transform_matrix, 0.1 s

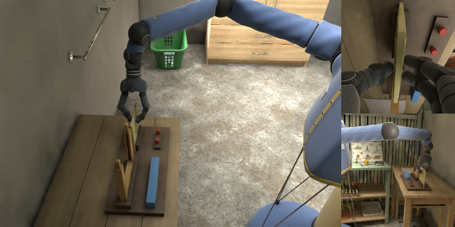R 870 114 164, -10 36 -93, -96 -27 0, 14, tips 0 -19 176, 15 18 178, -15 18 178. Base. Camera 417 983 1023, 24 -72 -65, -95 -32 0
matrix: 0.255 -0.962 -0.101 0.870 -0.891 -0.274 0.362 0.114 -0.375 -0.003 -0.927 0.164; gripper: 0.014; thumb: 0.000 -0.019 0.176; index: 0.015 0.018 0.178; middle: -0.015 0.018 0.178
base: 0.000 0.000 0.000

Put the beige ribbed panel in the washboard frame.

matrix: 0.255 -0.962 -0.101 0.870 -0.891 -0.274 0.361 0.114 -0.375 -0.002 -0.927 0.164; gripper: 0.013; thumb: 0.000 -0.017 0.176; index: 0.015 0.016 0.178; middle: -0.015 0.016 0.178
